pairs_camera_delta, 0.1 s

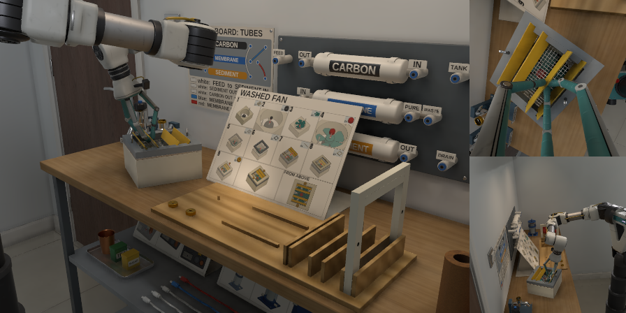R -266 -56 1394, 30 86 41, -82 45 -34, 0, tips 0 -11 198, 4 1 199, -5 1 199. Base. Camera 513, -1 -95 -32

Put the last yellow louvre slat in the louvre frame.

position x=+1 y=+2 z=+1 grip=+3 thumb thumb_x=+0 thumb_y=+5 thumb_z=-1 index index_x=-13 index_y=-7 index_z=-6 middle middle_x=+13 middle_y=-5 middle_z=-5 | base forward=+0 left=+0 turn_left=+0.0
